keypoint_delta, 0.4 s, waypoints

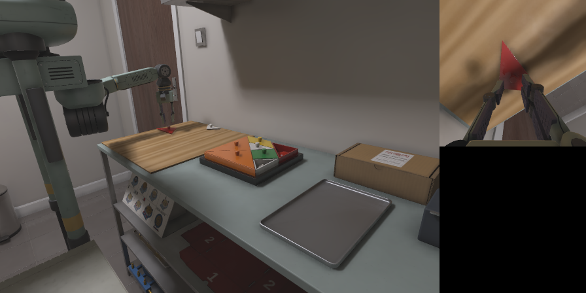R -292 297 1332, 0 100 0, -100 0 -6, 34. Base. Camera 369, -2 33 94, 100 6 0

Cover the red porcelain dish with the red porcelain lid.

R500536499500499500500499499 B500500500
